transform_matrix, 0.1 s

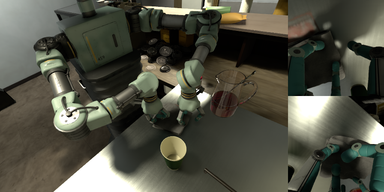R 392 21 944, -1 3 -100, -17 98 3, 10, tips 0 0 147, 17 10 109, -17 10 108. L 491 147 940, 3 4 -100, 85 52 5, 57, tips 0 36 146, 31 -18 147, -32 -19 147. Camera 769 -218 1519, -65 35 -68, 59 79 -15
right matrix: -0.985 -0.170 -0.006 0.392 -0.170 0.985 0.032 0.021 0.000 0.033 -0.999 0.944; gripper: 0.010; thumb: 0.000 0.000 0.147; index: 0.017 0.010 0.109; middle: -0.017 0.010 0.108
left matrix: -0.519 0.854 0.032 0.491 0.855 0.518 0.039 0.147 0.017 0.048 -0.999 0.940; gripper: 0.057; thumb: 0.000 0.036 0.146; index: 0.031 -0.018 0.147; middle: -0.032 -0.019 0.147

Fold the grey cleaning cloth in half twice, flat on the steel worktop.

right matrix: -0.985 -0.170 -0.006 0.393 -0.170 0.985 0.032 0.016 0.001 0.033 -0.999 0.941
left matrix: -0.519 0.854 0.031 0.490 0.854 0.518 0.041 0.148 0.018 0.048 -0.999 0.938; gripper: 0.058; index: 0.031 -0.020 0.147; middle: -0.032 -0.020 0.147
